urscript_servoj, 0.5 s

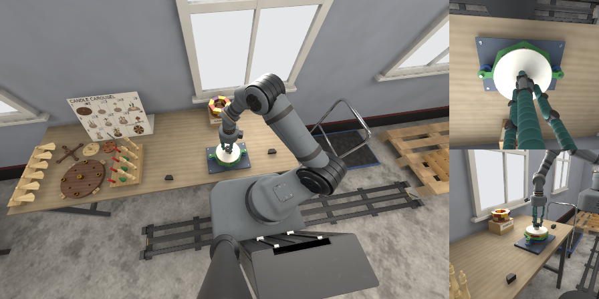R joints 74 -109 56 100 -6 29 162, 415 72 140, -1 0 -100, -71 71 1, 39. Torso joints 902. Base. Camera 2 158 937, 46 -7 -89, -16 -99 0
servoj([1.2950, -1.9097, 0.9711, 1.7444, -0.1133, 0.4978, 2.8313])
rq_move(178)
set_torso([0.902])
set_base([0.000, 0.000, 0.0000])

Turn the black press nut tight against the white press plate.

servoj([1.2755, -1.8938, 0.9646, 1.7619, -0.1125, 0.4853, 2.6863])
rq_move(148)
set_base([0.000, 0.000, -0.0001])
